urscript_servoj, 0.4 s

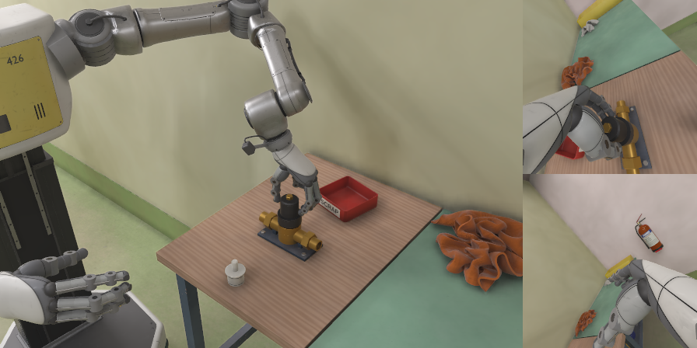R joints 32 35 -15 90 -83 40 -151, 677 -85 1130, -2 98 -18, 99 4 11, 104, tips 9 -10 133, 25 112 135, 7 113 135, -11 113 131. L joints 57 83 -70 101 -114 61 -114, 563 424 917, -19 -8 -98, -88 -43 21, 49, tips 13 -18 134, 26 -83 135, 7 -84 136, -11 -43 71. Torso joints 755. Base. Camera 1276 -284 1665, -63 55 -55, 67 74 -3
servoj([0.5630, 0.6023, -0.2604, 1.5692, -1.4544, 0.6905, -2.6300]) # right
rq_move(0) # right
set_thumb([0.009, -0.010, 0.133]) # right
set_index([0.025, 0.112, 0.135]) # right
set_middle([0.007, 0.113, 0.135]) # right
set_ring([-0.011, 0.113, 0.131]) # right
servoj([0.9879, 1.4538, -1.2204, 1.7663, -1.9974, 1.0709, -1.9877]) # left
rq_move(134) # left
set_thumb([0.013, -0.018, 0.134]) # left
set_index([0.026, -0.083, 0.135]) # left
set_middle([0.007, -0.084, 0.136]) # left
set_ring([-0.011, -0.043, 0.071]) # left
set_torso([0.755])
set_base([0.000, 0.000, 0.0000])

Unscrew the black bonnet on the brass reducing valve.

servoj([0.9803, 1.4609, -1.2189, 1.7594, -1.9774, 1.0369, -2.0437]) # left
rq_move(135) # left
set_index([0.025, -0.084, 0.135]) # left
set_ring([-0.011, -0.044, 0.070]) # left
set_base([0.000, 0.000, -0.0001])
